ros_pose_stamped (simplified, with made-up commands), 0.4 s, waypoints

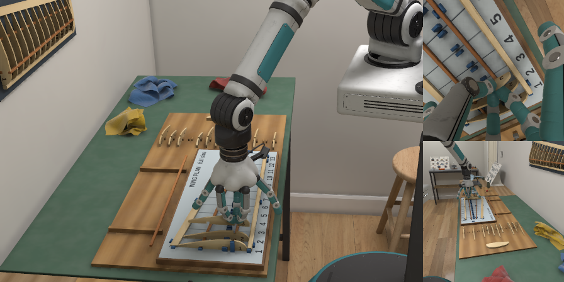R 313 556 69, 0 0 -100, -21 98 0, 2, tips 0 -7 146, 89 -29 145, 6 8 147, -7 8 148, -95 -31 143. Base. Camera -86 1622 840, 34 -82 -46, -93 -36 -5
pose: {position: {x: 0.3128, y: 0.5563, z: 0.0692}, orientation: {x: -0.105, y: 0.994, z: -0.001, w: 0.000}}
gripper: {position: 0.0023}
thumb: {thumb_x: 0.0000, thumb_y: -0.0067, thumb_z: 0.1458}
index: {index_x: 0.0894, index_y: -0.0291, index_z: 0.1449}
middle: {middle_x: 0.0059, middle_y: 0.0084, middle_z: 0.1466}
ring: {ring_x: -0.0065, ring_y: 0.0082, ring_z: 0.1477}
little: {little_x: -0.0953, little_y: -0.0309, little_z: 0.1430}
base: {forward: 0.0000, left: 0.0000, turn_left: 0.000}

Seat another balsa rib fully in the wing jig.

pose: {position: {x: 0.3147, y: 0.5558, z: 0.0670}, orientation: {x: -0.116, y: 0.993, z: -0.021, w: 0.022}}
gripper: {position: 0.0000}
thumb: {thumb_x: -0.0010, thumb_y: 0.0004, thumb_z: 0.1417}
index: {index_x: 0.0892, index_y: -0.0291, index_z: 0.1450}
middle: {middle_x: -0.0002, middle_y: 0.0004, middle_z: 0.1405}
ring: {ring_x: -0.0006, ring_y: 0.0003, ring_z: 0.1416}
little: {little_x: -0.1000, little_y: -0.0323, little_z: 0.1395}
base: {forward: -0.0001, left: 0.0000, turn_left: 0.000}
